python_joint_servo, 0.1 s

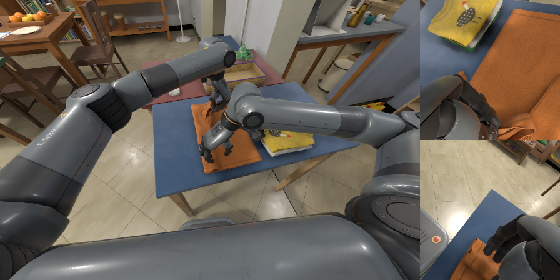R joints 51 67 -53 140 94 -70 -18, 358 -63 59, -5 -17 -98, -15 98 -16, 41, tips 16 18 123, 26 76 125, 6 75 125, -15 76 121. L joints 83 19 -65 69 89 -85 -40, 587 -73 77, 10 41 -91, 22 88 42, 0, tips 17 -46 121, 24 -54 124, 6 -57 124, -13 -51 121. Torso joints 535. Camera 122 -8 499, 57 -6 -82, -10 -99 0
right.servo_j([0.888, 1.169, -0.919, 2.444, 1.634, -1.213, -0.320])
right.gripper.move(0.041)
right.move_thumb(0.016, 0.018, 0.123)
right.move_index(0.026, 0.076, 0.125)
right.move_middle(0.006, 0.075, 0.125)
right.move_ring(-0.015, 0.076, 0.121)
left.servo_j([1.442, 0.323, -1.141, 1.200, 1.556, -1.480, -0.694])
left.gripper.move(0.000)
left.move_thumb(0.017, -0.046, 0.121)
left.move_index(0.024, -0.054, 0.124)
left.move_middle(0.006, -0.057, 0.124)
left.move_ring(-0.013, -0.051, 0.121)
torso.move(0.535)

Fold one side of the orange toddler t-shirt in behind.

right.servo_j([0.888, 1.169, -0.919, 2.445, 1.634, -1.214, -0.319])
right.move_ring(-0.015, 0.075, 0.121)
left.servo_j([1.407, 0.420, -1.085, 1.305, 1.582, -1.470, -0.636])
left.move_thumb(0.019, -0.056, 0.117)
left.move_index(0.023, -0.045, 0.120)
left.move_middle(0.006, -0.052, 0.122)
